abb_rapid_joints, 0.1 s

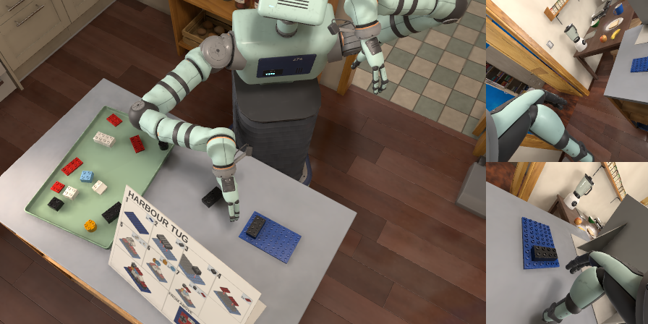R joints 74 68 -42 111 90 -98 83, 585 -223 66, 0 1 -100, 100 5 0, 74, tips 13 -4 104, 17 82 105, 4 83 105. L joints 157 74 -82 117 164 -141 151, 382 158 334, 0 0 -100, -91 -42 0, 81, tips 13 10 103, 18 -89 104, 3 -90 105. Torso joints 145. Base. Camera 1120 -257 1199, -51 6 -86, 11 99 0
T_ROB_R: MoveAbsJ [74.2,68.4,-41.9,111.2,90.1,-98.1,83.3], vmax, fine, tool0;
T_ROB_R: g_MoveTo 74.1;
T_ROB_R: Set_thumb [12.7,-4.1,104.4];
T_ROB_R: Set_index [17.2,82.4,105.4];
T_ROB_R: Set_middle [3.8,82.7,104.9];
T_ROB_L: MoveAbsJ [157.3,73.7,-81.9,116.7,164.4,-140.5,151.4], vmax, fine, tool0;
T_ROB_L: g_MoveTo 80.6;
T_ROB_L: Set_thumb [12.8,10.3,103.3];
T_ROB_L: Set_index [17.8,-89.0,104.3];
T_ROB_L: Set_middle [3.5,-89.5,105.3];
Set_torso [144.7];
Set_base [0.0,0.0,0.0];

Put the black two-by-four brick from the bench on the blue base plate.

T_ROB_R: MoveAbsJ [77.7,71.4,-47.1,115.5,92.9,-108.6,107.0], vmax, fine, tool0;
T_ROB_R: Set_thumb [12.7,-3.4,104.3];
T_ROB_L: Set_thumb [12.7,10.3,103.3];
